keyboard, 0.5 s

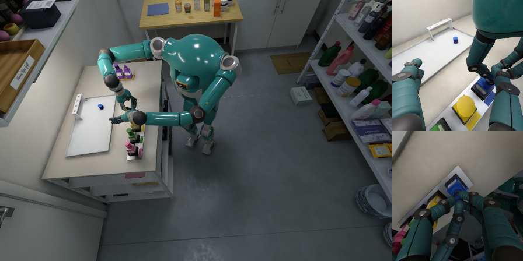R -451 884 724, 7 100 6, 56 -9 82, 6, tips 0 -12 146, 12 10 146, -12 12 147. L -491 868 664, -70 49 52, 64 10 76, 126, tips 0 75 145, 12 -74 147, -12 -74 147. Base. Camera 1874, -4 85 52, 100 5 0

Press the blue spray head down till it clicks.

R> f5 x6 L> f15
